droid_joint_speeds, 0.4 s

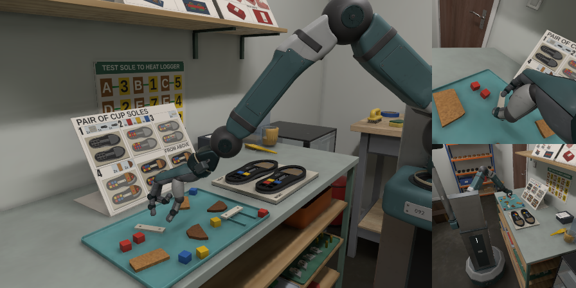R joints 56 39 104 -11 24, 441 -513 63, 32 -4 -95, 26 -96 13, 17, tips 15 24 124, 15 70 125, 6 43 74. Torso joints 630. Base. Camera 889 52 422, -73 -64 -25, -66 75 0

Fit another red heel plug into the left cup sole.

[-0.03, 0.22, -0.26, 0.05, 0.76, 0.82, 0.000, 0.000, 0.000, 0.000, 0.000, 0.000, 0.000, 0.000, 0.000, 0.000, 0.000, 0.000, 0.000]
